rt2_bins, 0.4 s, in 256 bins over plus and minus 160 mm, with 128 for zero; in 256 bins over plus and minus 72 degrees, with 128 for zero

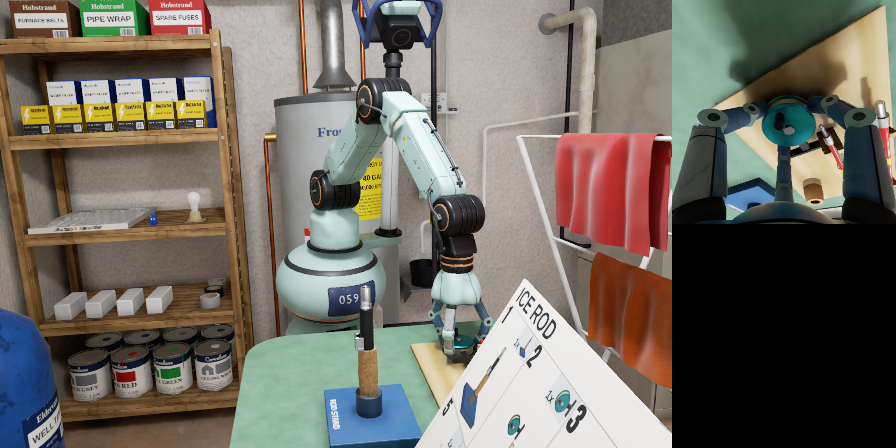R 553 -4 906, -1 0 -100, 98 17 -1, 53, tips 0 -29 146, 32 18 146, -32 19 146. Base. Camera 1281 -557 1319, -90 39 -19, 40 91 -4

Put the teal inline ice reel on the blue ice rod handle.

0 123 118 162 130 129 128 185 128 128 128 128 128 128 128 128 128 128 128 128
